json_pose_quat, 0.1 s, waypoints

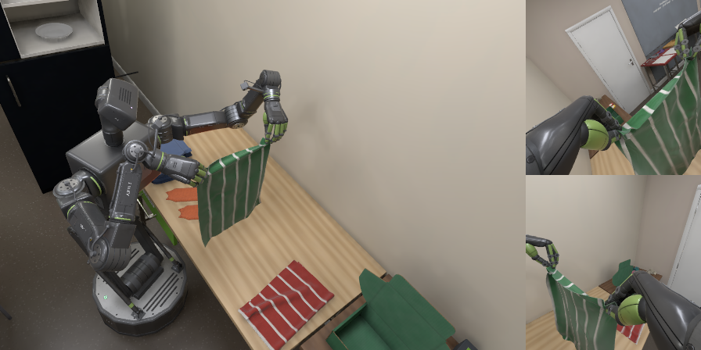R 393 19 1361, 25 62 -74, 95 1 32, 0, tips 15 41 124, 22 50 126, 5 48 126, -13 47 122, -28 48 109. L 488 290 1365, 16 -32 -94, -71 63 -33, 0, tips 14 -41 125, 22 -50 125, 3 -49 126, -13 -47 122, -28 -49 109. Base. Camera 854 -647 2217, -25 65 -72, 86 48 14
{"right": {"position": [0.393, 0.019, 1.361], "rotation": [0.122, -0.620, -0.699, -0.336], "gripper": 0.000, "thumb": [0.015, 0.041, 0.124], "index": [0.022, 0.050, 0.126], "middle": [0.005, 0.048, 0.126], "ring": [-0.013, 0.047, 0.122], "little": [-0.028, 0.048, 0.109]}, "left": {"position": [0.488, 0.290, 1.365], "rotation": [0.008, -0.393, 0.902, -0.180], "gripper": 0.000, "thumb": [0.014, -0.041, 0.125], "index": [0.022, -0.050, 0.125], "middle": [0.003, -0.049, 0.126], "ring": [-0.013, -0.047, 0.122], "little": [-0.028, -0.049, 0.109]}, "base": [0.000, 0.000, 0.000]}

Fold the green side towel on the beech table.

{"right": {"rotation": [0.121, -0.617, -0.701, -0.336], "thumb": [0.021, 0.079, 0.102], "index": [0.018, 0.026, 0.114], "middle": [0.005, 0.036, 0.119], "ring": [-0.013, 0.048, 0.122], "little": [-0.027, 0.048, 0.109]}, "left": {"rotation": [0.014, -0.395, 0.901, -0.179], "gripper": 0.001, "thumb": [0.021, -0.079, 0.102], "index": [0.018, -0.027, 0.114], "middle": [0.006, -0.036, 0.119], "ring": [-0.013, -0.048, 0.122]}}
